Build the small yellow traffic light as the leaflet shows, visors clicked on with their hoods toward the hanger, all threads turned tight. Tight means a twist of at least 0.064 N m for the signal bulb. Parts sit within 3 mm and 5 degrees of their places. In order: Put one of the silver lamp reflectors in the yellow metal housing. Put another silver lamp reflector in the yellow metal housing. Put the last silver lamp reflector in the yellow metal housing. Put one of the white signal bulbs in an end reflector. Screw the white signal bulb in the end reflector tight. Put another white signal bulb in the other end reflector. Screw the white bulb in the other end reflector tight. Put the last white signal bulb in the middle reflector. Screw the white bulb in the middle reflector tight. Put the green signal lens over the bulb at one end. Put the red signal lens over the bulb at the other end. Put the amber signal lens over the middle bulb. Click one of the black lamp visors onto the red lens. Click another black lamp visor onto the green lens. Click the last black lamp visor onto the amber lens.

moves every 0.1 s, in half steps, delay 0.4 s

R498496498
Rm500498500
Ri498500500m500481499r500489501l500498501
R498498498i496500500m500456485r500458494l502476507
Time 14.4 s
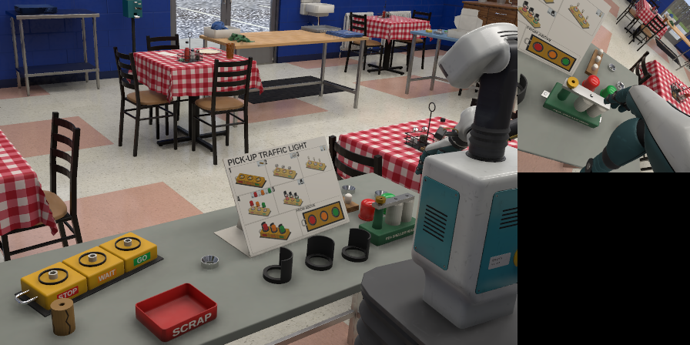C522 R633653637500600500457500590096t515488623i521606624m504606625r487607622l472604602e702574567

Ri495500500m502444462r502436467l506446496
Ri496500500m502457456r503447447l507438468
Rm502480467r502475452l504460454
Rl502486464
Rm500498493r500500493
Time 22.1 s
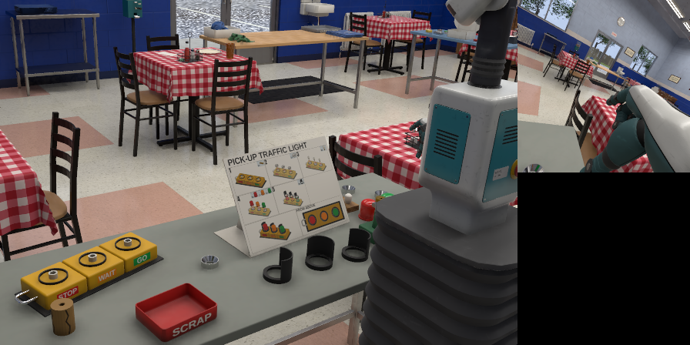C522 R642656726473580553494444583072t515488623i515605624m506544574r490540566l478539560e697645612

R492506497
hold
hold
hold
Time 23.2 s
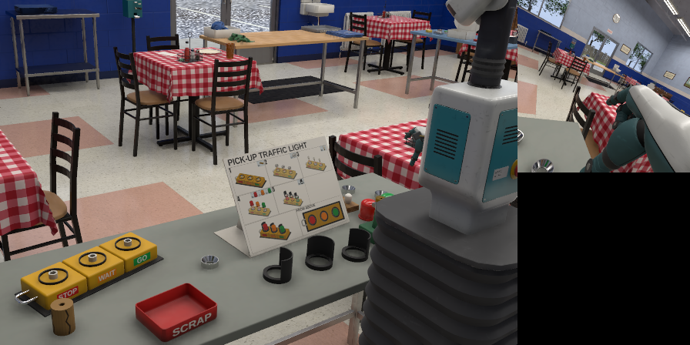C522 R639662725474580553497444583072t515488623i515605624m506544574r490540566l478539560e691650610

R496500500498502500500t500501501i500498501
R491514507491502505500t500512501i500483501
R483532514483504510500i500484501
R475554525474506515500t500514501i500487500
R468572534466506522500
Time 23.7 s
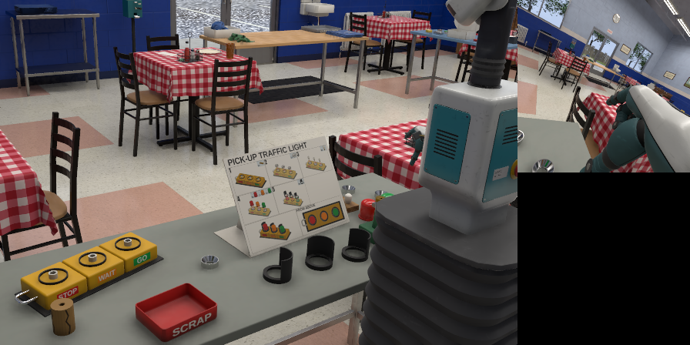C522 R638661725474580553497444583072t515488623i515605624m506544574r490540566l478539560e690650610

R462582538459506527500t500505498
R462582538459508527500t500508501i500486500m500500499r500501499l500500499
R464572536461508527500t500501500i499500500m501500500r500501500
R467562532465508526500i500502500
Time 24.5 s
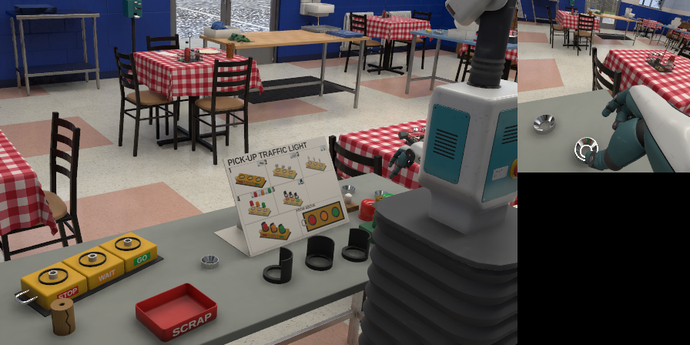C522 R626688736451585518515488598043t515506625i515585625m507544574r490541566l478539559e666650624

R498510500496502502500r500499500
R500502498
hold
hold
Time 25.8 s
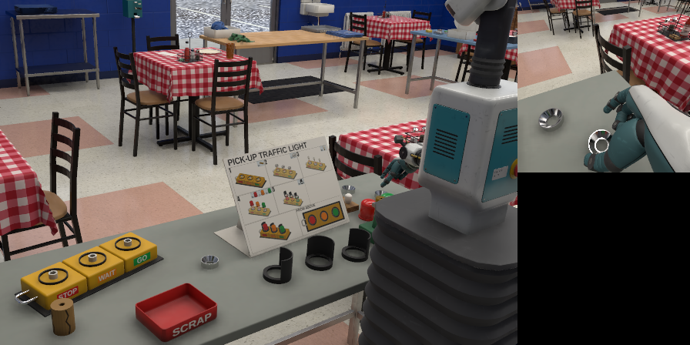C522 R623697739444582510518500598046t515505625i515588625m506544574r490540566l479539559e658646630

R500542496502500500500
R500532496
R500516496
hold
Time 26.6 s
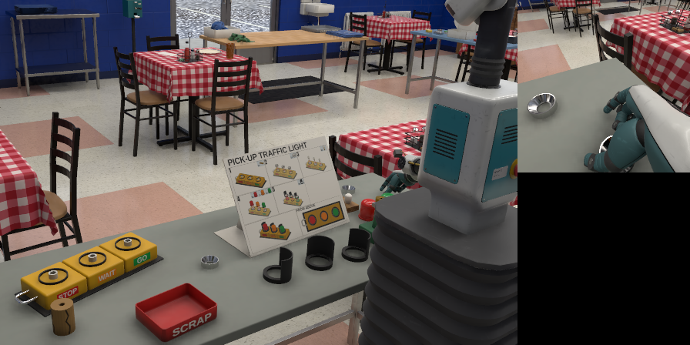C522 R623710739444582511518500598046t515505625i515588625m506544574r490540566l479539559e653644633

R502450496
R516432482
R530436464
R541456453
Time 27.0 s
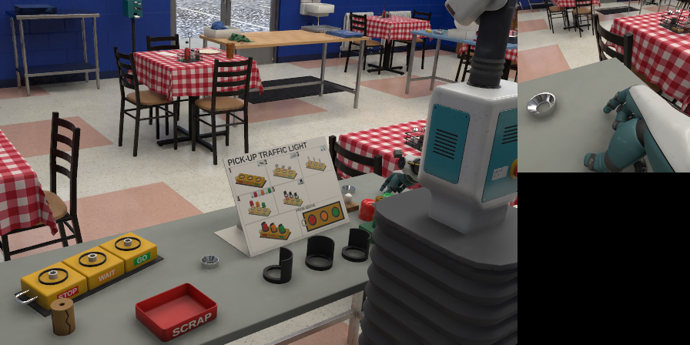C522 R623710739444582511518500598046t515505625i515588625m506544574r490540566l479539559e653644633

R541480451
R532496460
R521498473
R510496485
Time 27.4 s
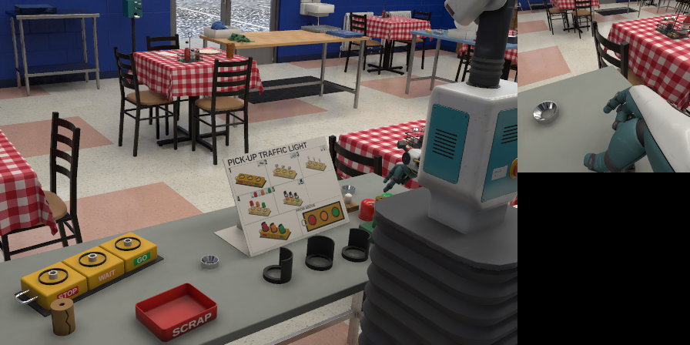C522 R626699736444582511519499598046t515505625i515588625m506544574r490540566l479539559e663649627

hold
hold
hold
hold
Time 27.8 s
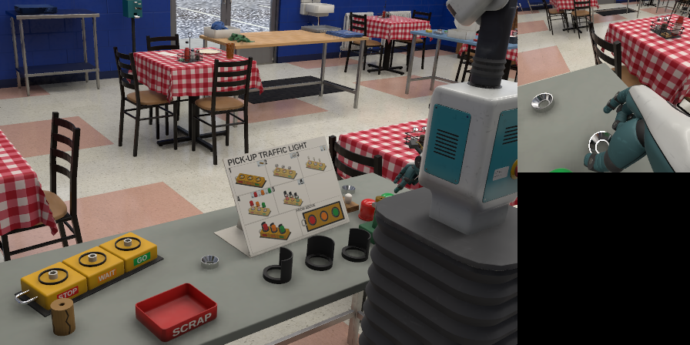C522 R634698728444582511518499598046t515505625i515588625m506544574r490540566l479539559e675652619

R500512498498500500500
R500528498
R500542498
R500546498
R500542498
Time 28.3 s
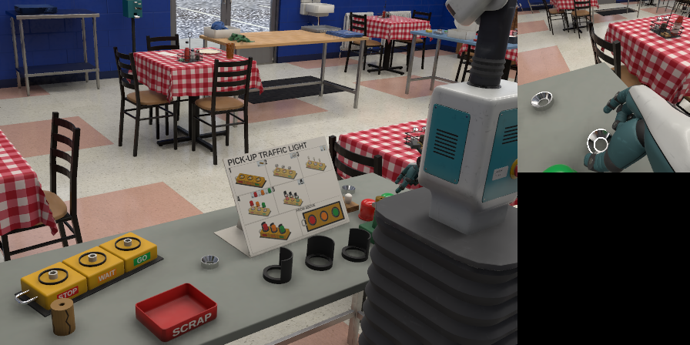C522 R634698728444582511518500598046t515505625i515588625m506544574r490540566l479539559e675651619

R500532498
R500514498
hold
hold
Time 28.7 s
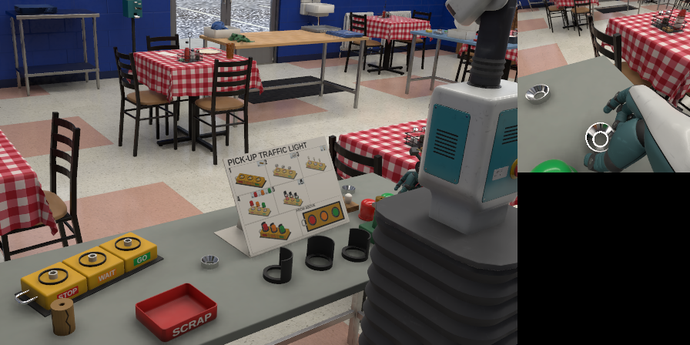C522 R634707728443582510518501598046t515505625i515588625m506544574r490540566l479539559e671652620

Rt500505500i500494500
Rt500511500i500488500
Rt500511500i500488500
Rt500510500i500489500
Rt500508500i500495500
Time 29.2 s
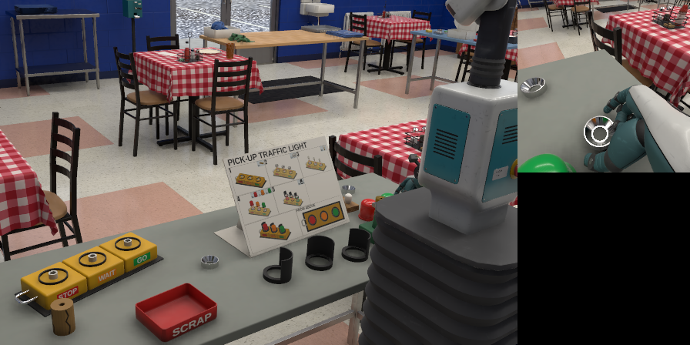C522 R634710728443582510518501598046t515505625i515588625m506544574r490540566l479539559e670652621

Rt500499500i500498500
Rt500504499i501492499m500500498r500501498l500500499
Rt501510498i502486497m500500497r500500497l500500497
R500492498t501513498i502486497m500500497
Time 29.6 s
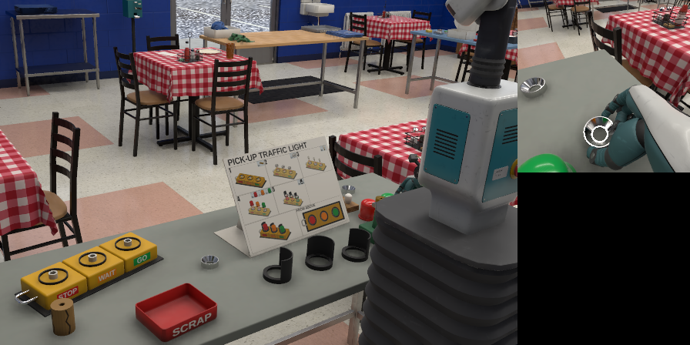C522 R634710728444582510518501598030t515515625i515577625m506544574r490540566l479539559e670652621

R500470498t501516497i501485497m500500497r500500497
R500440496t501516498m500500497r500500497l501501498
R498404496m500500497l501501498
R493384491m500500497r500500497l501501498
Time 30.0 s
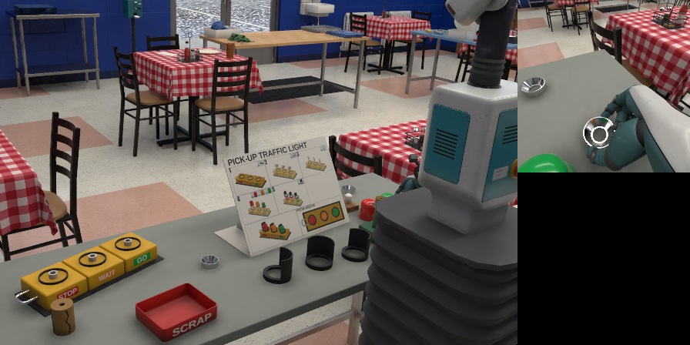C522 R634710728444582510518501598029t515515624i516574625m506544572r490540564l479539557e670652621

R472392463500502500500m500500497l500500498
R446418430500506500500
R425440406500508500500m500500497r500501497l500500498
R418448398500508502500
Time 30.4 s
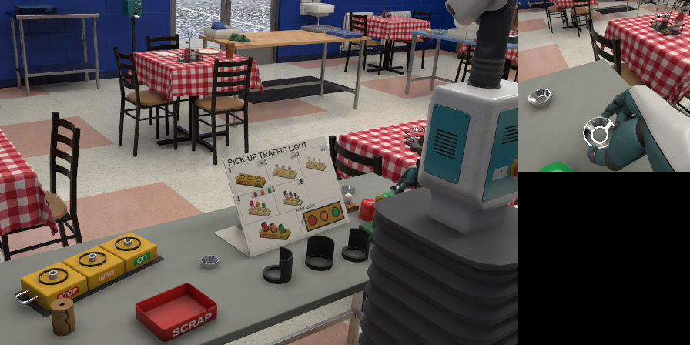C522 R634697728444582510519500598029t515515624i515574625m506544569r490540561l479540555e674652619

R420442400500508502500
R425432406500508500500m500501498r500501499l500501499
R432426415500506500500
R440432428498506500500
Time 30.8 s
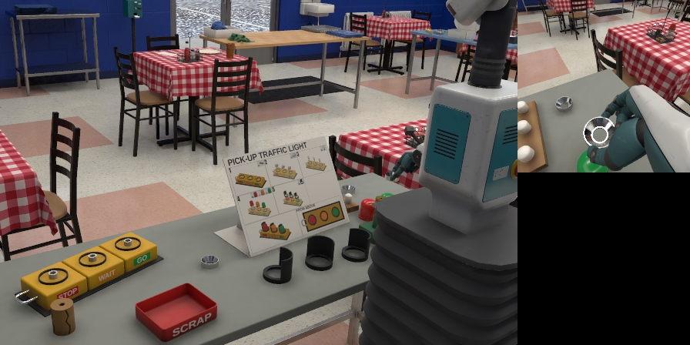C522 R621680712444582514524500597029t515515624i514574625m506544565r490541558l479540552e676657609

R451444443r499501499l500501499
R463458458500502500500
R479476474
hold
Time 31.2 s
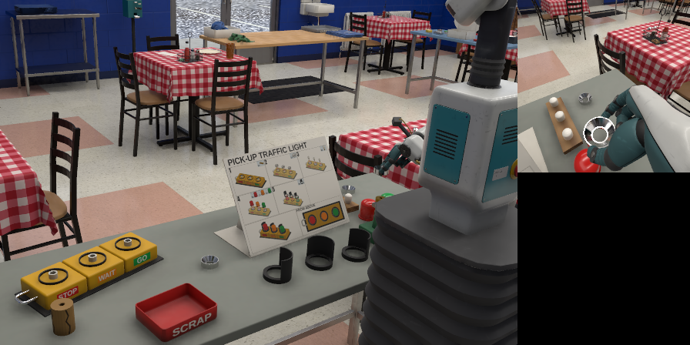C522 R608666695445582517529500596029t515515624i514574625m506545563r490542557l478541552e660664599

hold
hold
hold
R496498498
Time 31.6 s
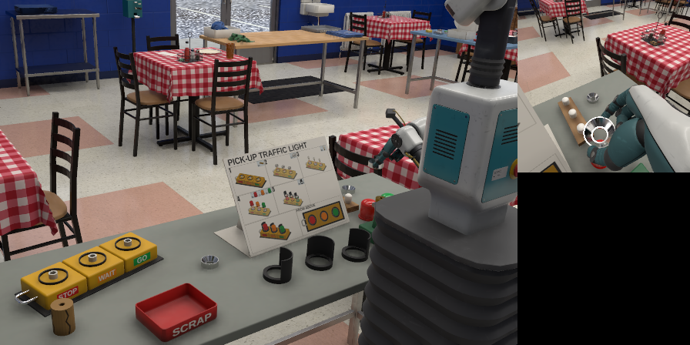C522 R603661689445582518530499595029t515515624i514574625m506545563r490542556l478542551e651665595

R494500499
R494500499
hold
hold
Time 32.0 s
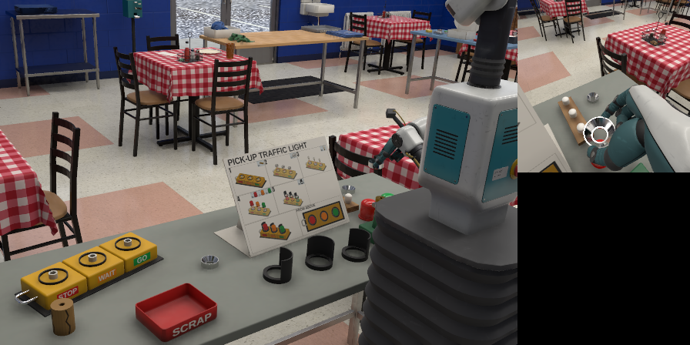C522 R603661689445582517530500595029t515515624i514574625m506545563r490542556l478542551e651665595

hold
B499503503
B498512513
B495525526
B492537538
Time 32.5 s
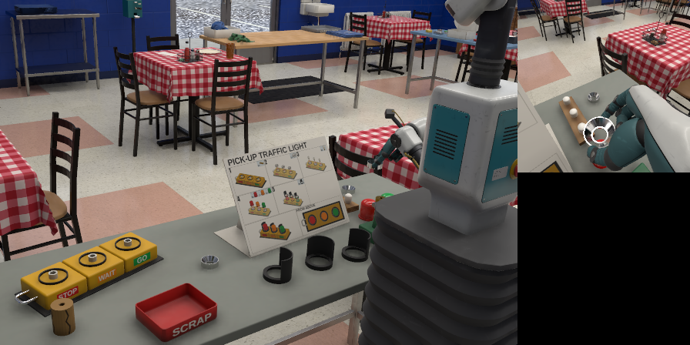C522 R602661689445582517530500595029t515515624i514574625m506545563r490542556l478542551e650665595

B490545546
B490548550
B490547548
B491542544
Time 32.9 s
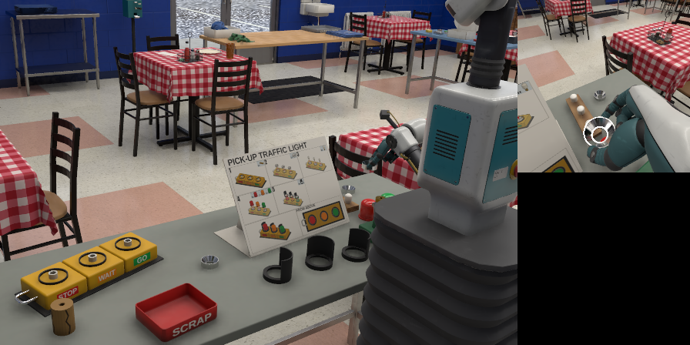C522 R595662686444582515526500596029t515515624i514574625m506545563r490542556l478542551e644665592

B493532534
B495521523
B498509511
B503510512
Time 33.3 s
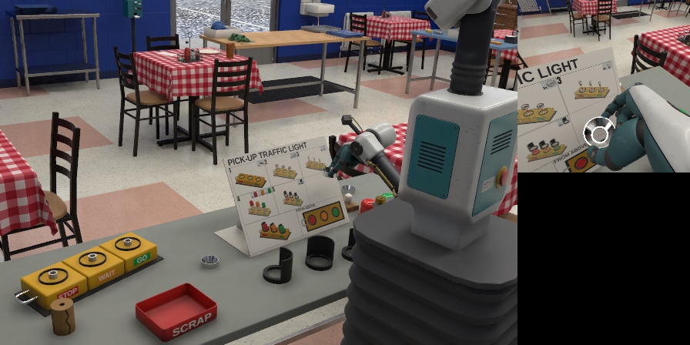C522 R556661661443582506511500599029t515515624i514574625m506545563r490542556l478542551e621665577

B508522526
B511538543
B513548554
B514554560
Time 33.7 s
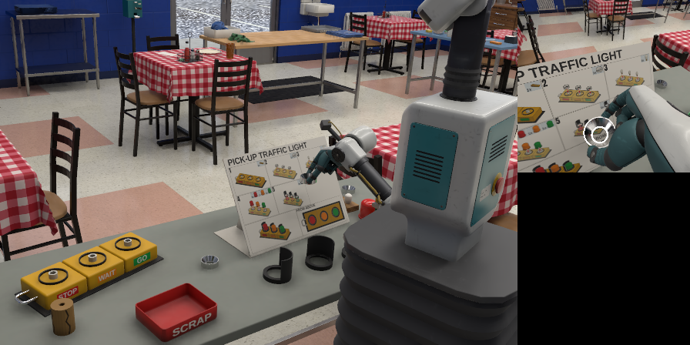C522 R544661652443582503505499600029t515515624i514574625m506545563r490542556l478542551e614665573

B513551557
B511541547
B507528533
B503512515
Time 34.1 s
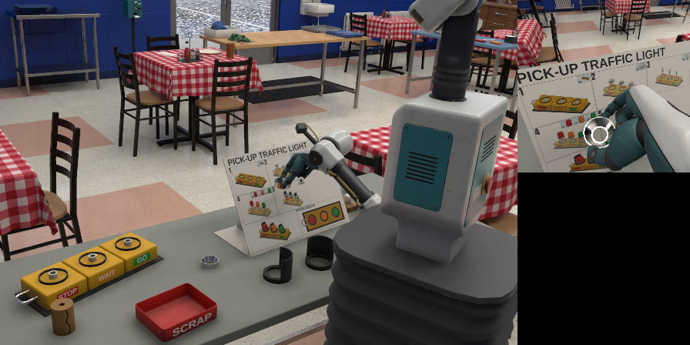C522 R519662638442582496493500600029t515515624i514574625m506545563r490542556l478542551e595665565

B505507512
B515514523
B526526540
B534536553
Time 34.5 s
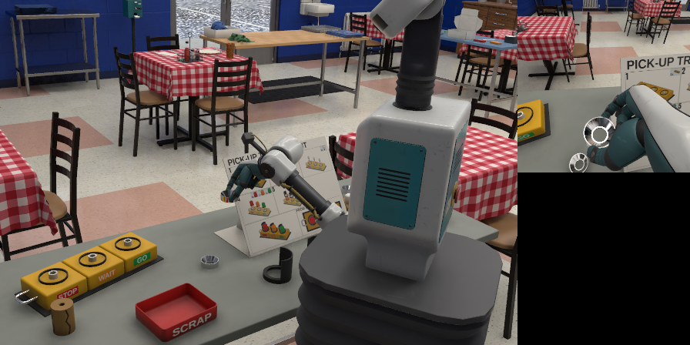C522 R485661613444582489479499598029t515515624i514574625m506545563r490542556l478542551e575665555

B537540558
B536540557
B530533548
Rt500515498r500501499 B520521533
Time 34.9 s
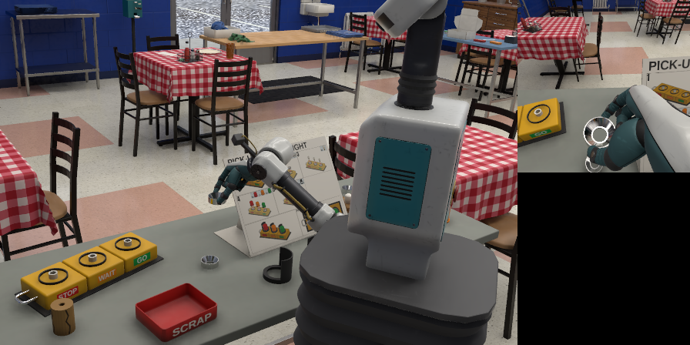C522 R474661607444581484472500596029t515515624i514574625m506545563r490542556l478542551e563665552

B509509515
hold
hold
hold
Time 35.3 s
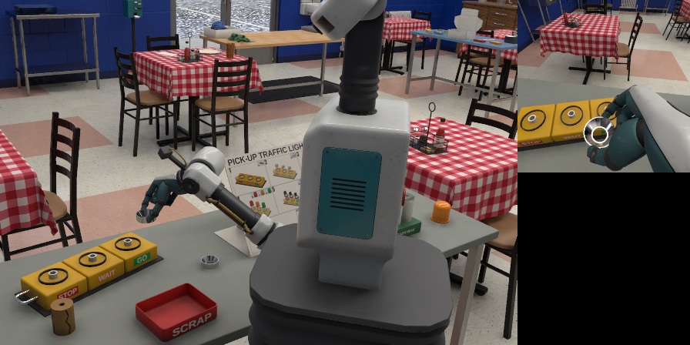C522 R430662574449582475456500590029t515515624i514574625m506545563r490542556l478542551e531665540

hold
hold
hold
hold
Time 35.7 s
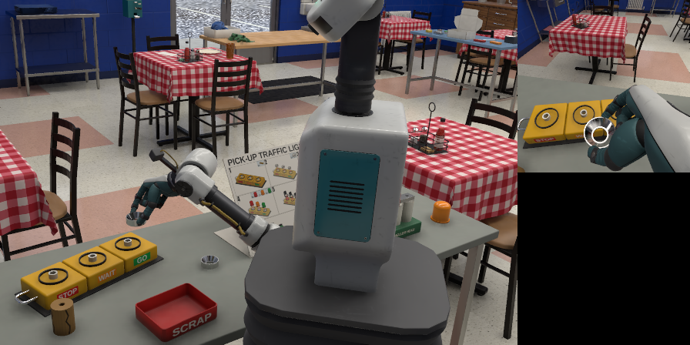C522 R431661574448582474455500589029t514515624i514574625m506545563r490543556l478542551e530665540

hold
hold
hold
R484510502
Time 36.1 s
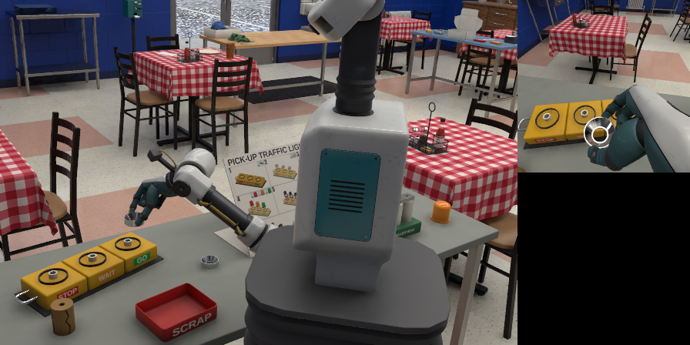C522 R429661573449582474455500589029t514515624i514574625m506545563r490543556l478542551e530665539

R465524508
R442542519
R428552524
R419562527
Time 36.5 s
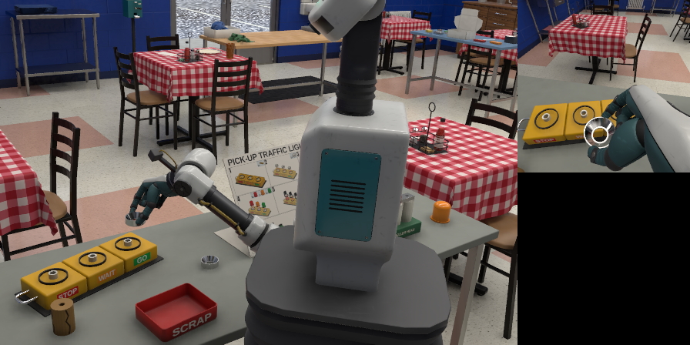C522 R429662574449582474455500589029t514515624i514574625m506545563r490543556l478542551e529665539

R415564530
R417562527
R426556524
R446550518
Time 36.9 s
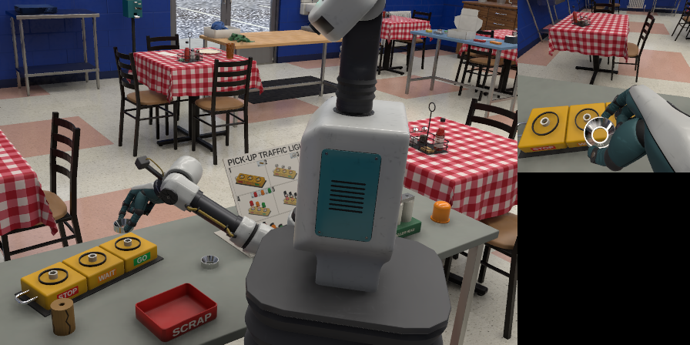C522 R417671578449582474454500589029t514515624i514574625m506545563r490543555l478542551e522662542

R465544512
R482536504
R494524499
R502512498
